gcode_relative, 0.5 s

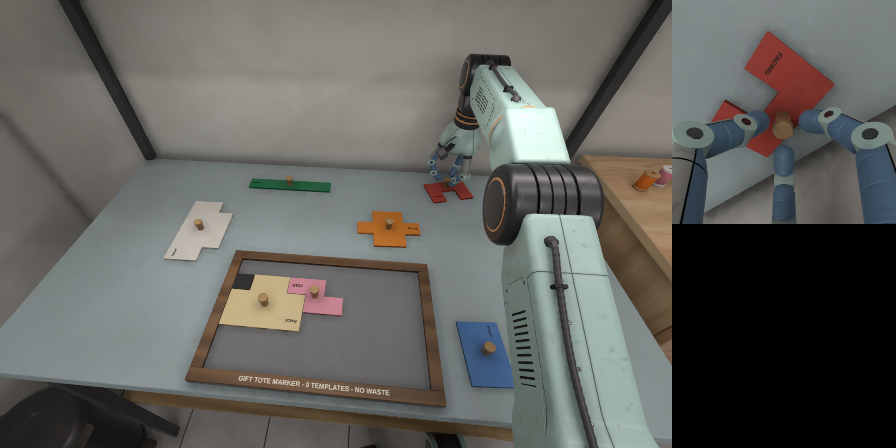R 646 -194 39, 2 0 -100, 99 12 2, 29, tips 0 -22 147, 20 11 146, -19 11 147. Base. Camera 81 196 528, 67 -12 -73, -17 -99 0

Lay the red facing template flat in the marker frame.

G91 G1 X0.3 Y-0.1 Z-12.4 A0.0 B0.0 C0.0 S12.3
M100 (thumb) 0.0 7.4 0.3
M100 (index) -4.9 -2.6 0.4
M100 (middle) 5.9 -3.7 0.8
